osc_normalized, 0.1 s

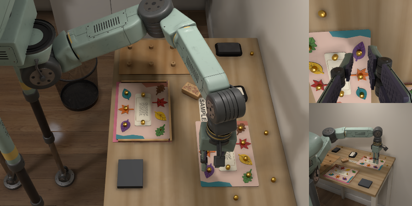R 702 -251 69, -1 0 -100, -100 5 1, 24. Base. Camera 547 -791 1016, 0 61 -79, 100 0 0

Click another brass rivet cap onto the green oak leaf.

[0.106, -0.114, -0.014, 0.000, 0.000, 0.000, 0.61, 0.000, 0.000, 0.000]
